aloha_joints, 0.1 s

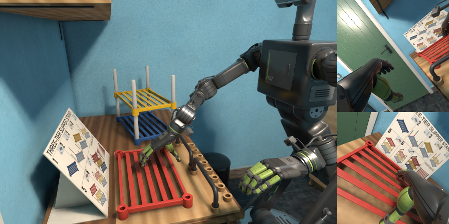R joints 59 6 -76 64 24 -67 65, 602 12 73, 1 0 -100, 100 -2 1, 96, tips 15 -27 115, 21 120 116, 4 120 116, -13 121 113, -28 116 93. L joints 58 91 -106 129 -43 -47 122, 410 360 162, 57 1 -82, -82 0 -57, 76, tips 15 -1 125, 21 -92 126, 4 -92 126, -13 -93 121, -27 -93 108. Torso joints 461. Base. Camera 765 827 591, -22 -92 -34, -97 24 -2
[1.012, 1.585, -1.857, 2.249, -0.749, -0.825, 2.127, 0.80, 0.015, -0.001, 0.125, 0.021, -0.092, 0.126, 0.004, -0.092, 0.126, -0.013, -0.093, 0.121, -0.027, -0.093, 0.108, 1.036, 0.106, -1.324, 1.123, 0.426, -1.165, 1.134, 1.00, 0.015, -0.027, 0.115, 0.021, 0.120, 0.116, 0.004, 0.120, 0.116, -0.013, 0.121, 0.113, -0.028, 0.116, 0.093, 0.461, 0.000, 0.000, 0.000]

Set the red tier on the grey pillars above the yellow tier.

[1.012, 1.585, -1.857, 2.249, -0.749, -0.825, 2.128, 0.79, 0.015, -0.001, 0.125, 0.021, -0.092, 0.126, 0.004, -0.093, 0.126, -0.013, -0.093, 0.121, -0.028, -0.094, 0.108, 1.036, 0.107, -1.324, 1.125, 0.425, -1.166, 1.135, 1.00, 0.015, -0.026, 0.114, 0.021, 0.120, 0.116, 0.004, 0.120, 0.117, -0.013, 0.121, 0.113, -0.029, 0.117, 0.093, 0.461, 0.000, 0.000, 0.000]
